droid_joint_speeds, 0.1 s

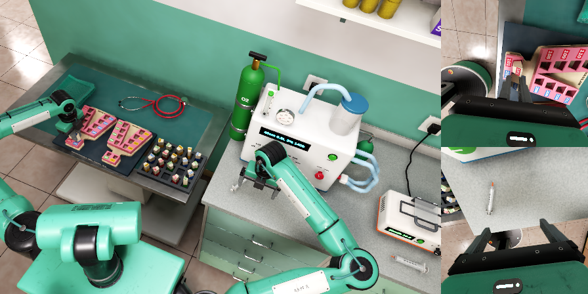R joints 104 55 -88 113 -77 99 -121, 511 -264 257, 0 0 -100, 0 -100 0, 110. L joints 96 76 -104 98 91 -81 109, 534 518 79, 0 -1 -100, 100 -4 0, 15. Torso joints 530. Camera -79 -243 1248, 57 13 -81, 36 -93 11

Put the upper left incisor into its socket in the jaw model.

[0.00, 0.00, 0.00, 0.00, 0.00, 0.00, 0.00, 0.00, 0.00, 0.00, 0.00, 0.00, 0.00, 0.00, 0.00, 0.90, 0.000]
